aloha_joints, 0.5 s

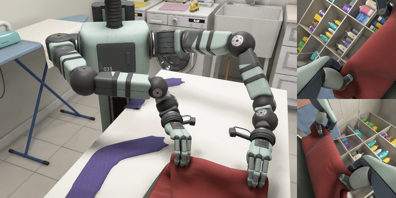R joints 88 -16 87 69 59 77 -37, 583 166 111, 65 -7 -76, 76 13 63, 1, tips 17 37 102, 13 51 105, 3 48 104, -11 44 102. L joints 112 48 19 73 -40 -7 -64, 672 316 110, 57 -32 -75, -64 40 -66, 0, tips 18 -40 101, 13 -53 105, 3 -50 105, -11 -46 102. Torso joints 645. Base. Camera 1119 3 640, -86 10 -51, 13 99 -1
[1.957, 0.832, 0.330, 1.274, -0.706, -0.116, -1.116, 0.00, 0.018, -0.040, 0.101, 0.013, -0.053, 0.105, 0.003, -0.050, 0.105, -0.011, -0.046, 0.102, 1.529, -0.286, 1.513, 1.202, 1.025, 1.340, -0.640, 0.01, 0.017, 0.037, 0.102, 0.013, 0.051, 0.105, 0.003, 0.048, 0.104, -0.011, 0.044, 0.102, 0.645, 0.000, 0.000, 0.000]

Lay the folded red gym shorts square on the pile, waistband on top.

[1.957, 0.879, 0.283, 1.332, -0.731, -0.116, -1.170, 0.00, 0.017, -0.059, 0.089, 0.016, -0.033, 0.097, 0.004, -0.043, 0.101, -0.011, -0.046, 0.102, 1.470, -0.308, 1.510, 1.226, 1.038, 1.375, -0.613, 0.00, 0.017, 0.060, 0.088, 0.017, 0.032, 0.097, 0.004, 0.040, 0.100, -0.011, 0.044, 0.102, 0.646, 0.000, 0.000, -0.001]
